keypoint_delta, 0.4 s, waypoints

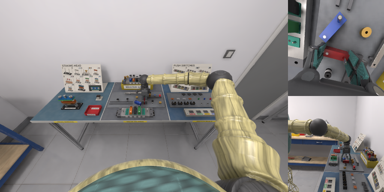R 6 656 671, 0 100 1, 3 -1 100, 68. Head -10 42. Camera 685, 0 67 74, 100 0 0

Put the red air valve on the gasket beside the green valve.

R498442461502500506500500495
